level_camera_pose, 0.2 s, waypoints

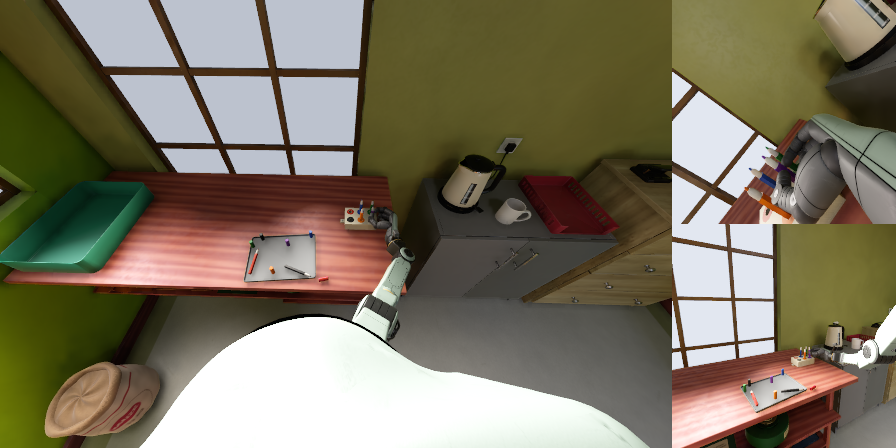R 160 763 665, -77 8 64, 64 7 76, 0, tips 22 42 128, 25 67 130, 8 54 77, -14 51 69. Camera 1650, 0 79 62, 100 0 0
R540691416423508564564507576000t500500500i500500500m500500500r500500500

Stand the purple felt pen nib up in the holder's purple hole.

R540691416424508564564507576000t500499500i500501500
